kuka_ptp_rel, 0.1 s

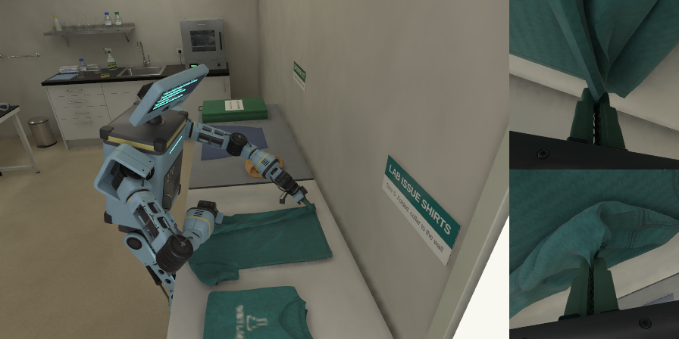R joints 66 43 -94 128 57 -50 4, 256 -30 62, -6 58 -81, -98 10 15, 3. L joints 83 12 -100 44 -132 34 -109, 723 157 37, 67 -3 -74, -13 98 -16, 4. Torso joints 494. Base. Camera 601 -1210 1042, -10 86 -50, 99 10 -3

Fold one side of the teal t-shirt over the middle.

R: PTP_REL {A1 0.23, A2 -0.21, A3 0.22, A4 0.39, A5 0.04, A6 -0.47, A7 0.51}
R: GRIP(2.9)
L: PTP_REL {A1 0.12, A2 0.25, A3 0.01, A4 0.46, A5 -0.11, A6 0.19, A7 0.16}
L: GRIP(6.0)
